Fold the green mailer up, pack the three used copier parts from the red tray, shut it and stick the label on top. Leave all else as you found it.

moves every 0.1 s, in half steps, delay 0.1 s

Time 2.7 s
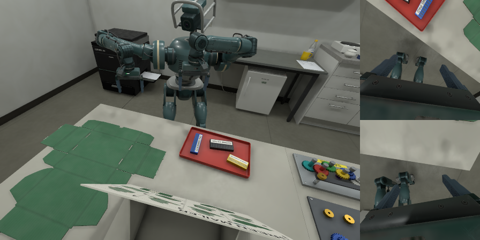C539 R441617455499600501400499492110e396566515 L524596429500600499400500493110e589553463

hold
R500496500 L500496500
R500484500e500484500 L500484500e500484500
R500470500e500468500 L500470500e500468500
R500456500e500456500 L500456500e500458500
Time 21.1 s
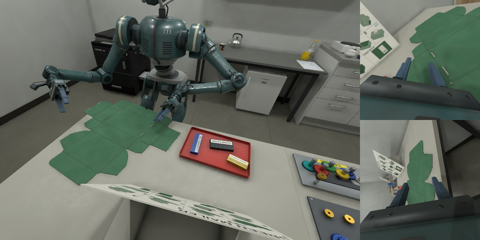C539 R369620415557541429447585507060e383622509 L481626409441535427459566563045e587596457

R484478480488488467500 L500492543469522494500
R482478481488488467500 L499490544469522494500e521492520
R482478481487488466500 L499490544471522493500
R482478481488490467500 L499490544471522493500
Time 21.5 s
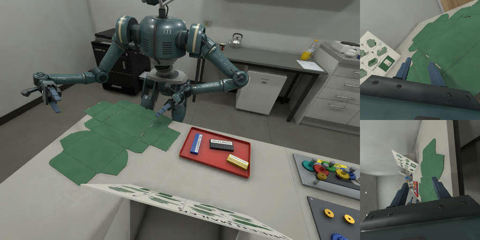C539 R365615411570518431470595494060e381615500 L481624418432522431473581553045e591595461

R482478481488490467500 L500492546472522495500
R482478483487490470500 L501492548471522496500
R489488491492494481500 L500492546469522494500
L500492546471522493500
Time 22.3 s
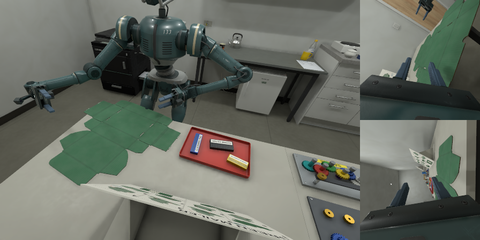C539 R362610407576497435490598484060e377607492 L481622440412503452495599516045e598591469

L502492549471522493500
L501494545474520493500
L500496529482514495500
L499498510
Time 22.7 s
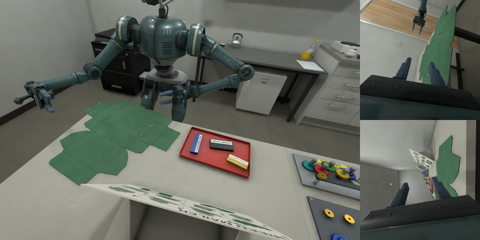C539 R362610408576498435490598485060e377607492 L482621447407501463501600500045e600588470

hold
hold
B498500501
B492500502
B489499502
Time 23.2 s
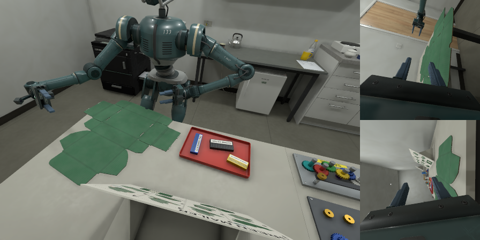C539 R362611408576498436490598485060e377607493 L482621448407501463500600501045e600588472

B492499501
hold
hold
hold
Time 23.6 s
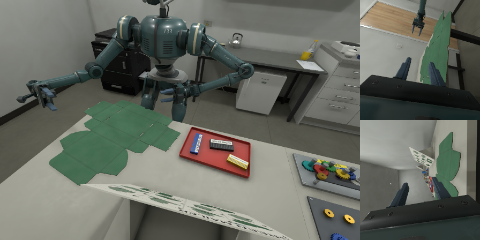C539 R363611410576498436490598485060e378607495 L483621451407501463500600501045e601588474

hold
hold
L497544499
L494588499
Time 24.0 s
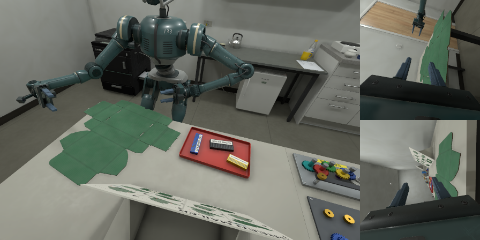C539 R363610410577498436490598484060e378607494 L482624450407501462500600500045e600589474

L492606498498498501500
L486596497498496501500
L472566490500486500500
L459534482499474498500
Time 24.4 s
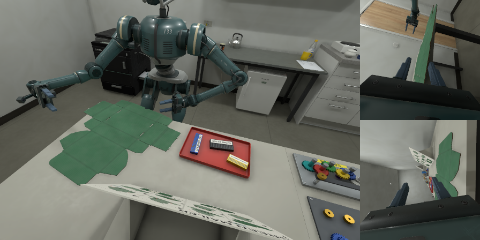C539 R363610410577498436490598485060e378607494 L480642449408499460499600500045e592603474

L454514478501470497500
L457508479502470499500
L462504480502474499500
L466502482501478497500
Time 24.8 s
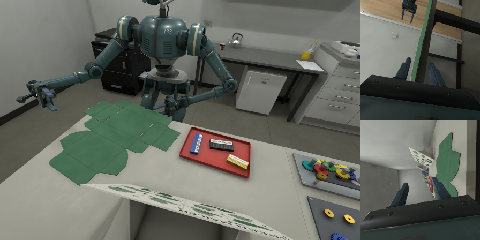C539 R363611410577498436490598485060e378607494 L471645445419499442499600500045e582616479

L467500484501482497500
L470500484500484500500
L482500491500490500500
hold
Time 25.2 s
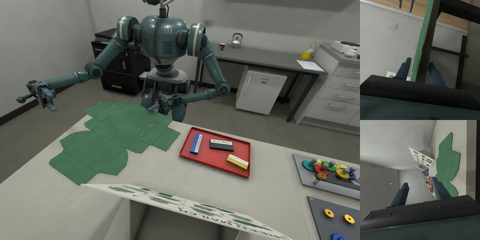C539 R363611410576498436490598485060e378607494 L464645441427500432500600500045e575622482

hold
hold
L500500500500500500460
L500500500500500500460
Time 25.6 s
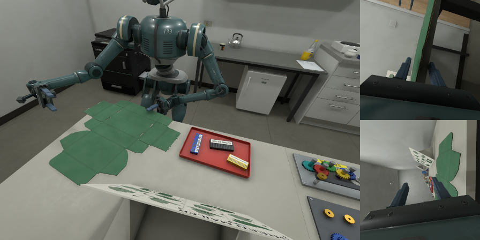C539 R363611410577498436490598484060e378607494 L464645441427500431500600500044e575622482

L500500500500500500460
L500500500500500500465
hold
hold
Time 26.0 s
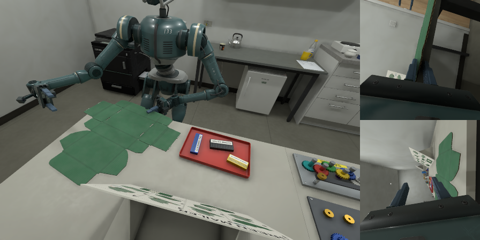C539 R363610410577498436490598484060e378607494 L464644441427499431500600500005e575622482

hold
hold
hold
hold
L502496503495502503500
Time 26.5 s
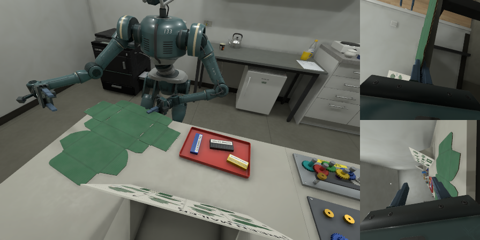C539 R363610410577498436490598484060e378607494 L464644441427499431500600499003e575622482

L504484507488502508500
L506472508485504510500
L506468508483504511500e503492486
L503468508482504512500
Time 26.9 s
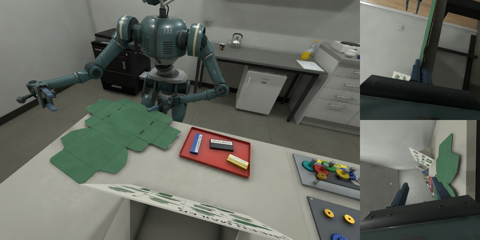C539 R363610410577498436490598484060e378607494 L465640443426489434494599490003e576621481

L503470508482502512500
L504470509483502511500
L506470508483502511500
L506468508482504512500
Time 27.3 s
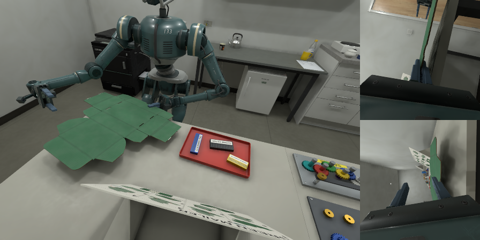C539 R363610410577498436490598484060e378607494 L466633445426473438485596477003e576620479

L504472507482504510500
L503482505
L501494502497500502500
hold
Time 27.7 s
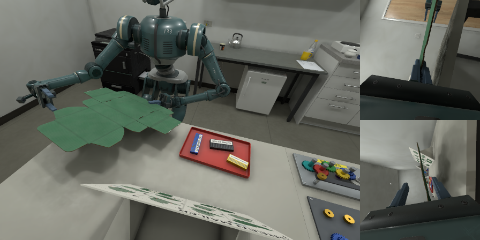C539 R363611410577498436490598484060e378607494 L467630446426468441482594472003e576620478

hold
R535504474 L500500500498500501500
R569508449
R578508440
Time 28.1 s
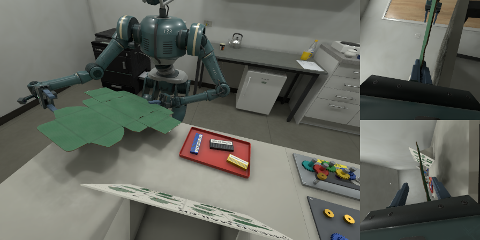C539 R372612403577498436490598485060e382609492 L467630446426467441481594471003e576620478

R565502449
R556500455500500500500 L500498500
R553500457
R553498457
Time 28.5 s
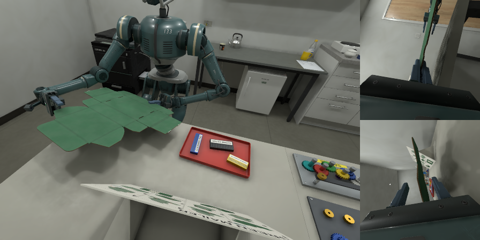C539 R382612395577498436490598485060e389610487 L467630446426467441481594471003e576620478

R548498460
R531498474
hold
hold
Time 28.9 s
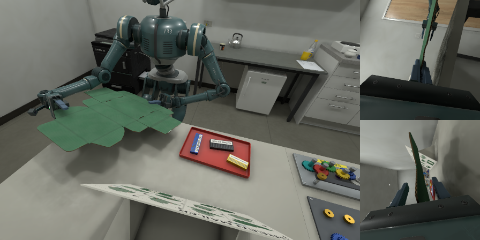C539 R389612389577498436490598485060e392609484 L467630446426467441481594471003e576620478

hold
R500500500500500500460
R500500500500500500460
R500500500500500500460
R500500500500500500460
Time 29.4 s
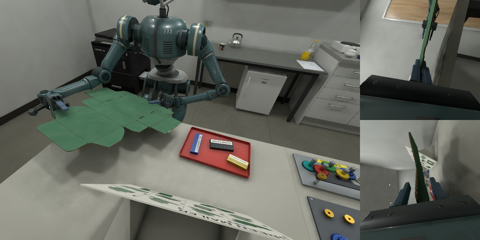C539 R389612389577498436490598485042e392609484 L467630446426467441481594471003e576620478

R500500500500500500463
hold
hold
hold
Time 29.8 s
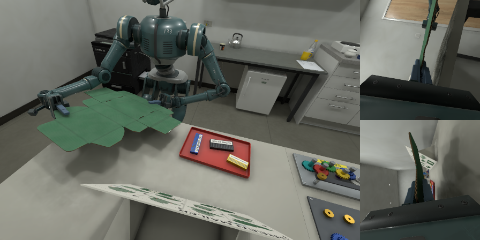C539 R389612389577498436490598485006e392609484 L467630446426467441482594471003e576620478

hold
hold
hold
hold
R499482503487500509500 L500498500508500497500
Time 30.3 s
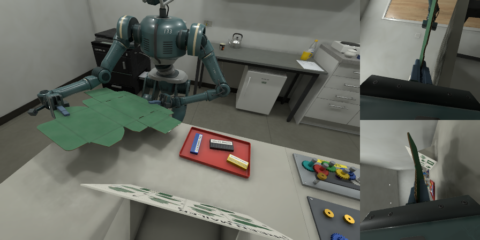C539 R389612389577498436490598485003e392609484 L467630446426468441482594471003e576620478

R502466506475500517500 L500498500518500490500
R506466508467500520500 L500502500522500485500
R507474510467500520500 L500504500522498485500
R508478512467500520500 L500506500523498487500
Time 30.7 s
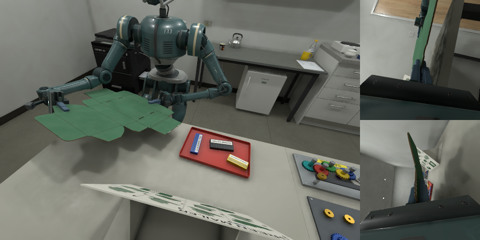C539 R390606390577495437478591466003e393611485 L467630446424483437490598484003e580618480

R508480516467500520500 L500506500523500487500
R511482519467500520500 L501506497523498487500
R512484521467500520500 L499506498523498487500
R514482524467500520500 L498506497519498489500
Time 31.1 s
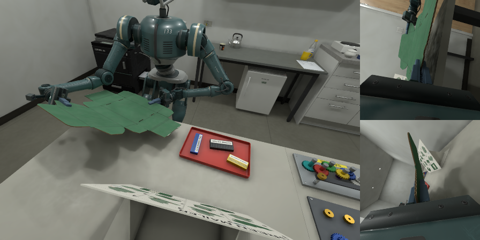C539 R392602394578492438465577447003e395614487 L467631445423500436500600500003e582617481

R518480527467500520500 L498508497515498490500
R520480530467500520500 L498508494512498492500
R521484532467500520500 L497508495512498492500
R521486534467500520500 L496508493513498494500
